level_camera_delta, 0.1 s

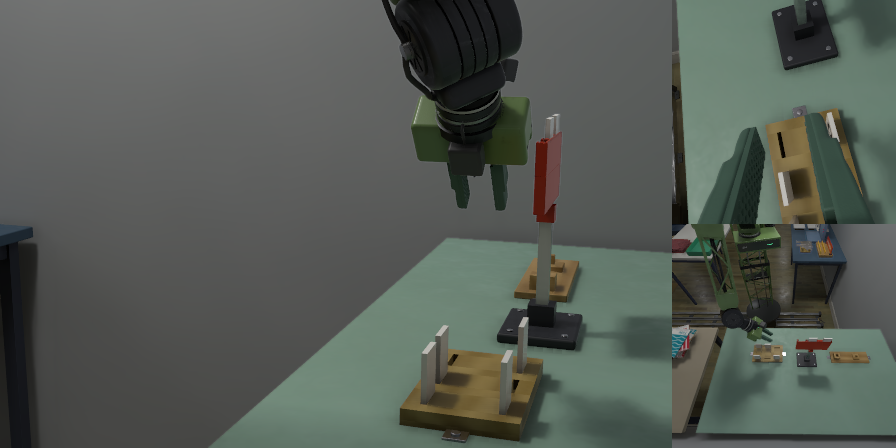R 161 155 959, 22 76 62, 94 0 -33, 30. Base. Camera 365, 0 18 98, 100 0 0

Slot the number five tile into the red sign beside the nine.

R475534470500500500500 B500500500
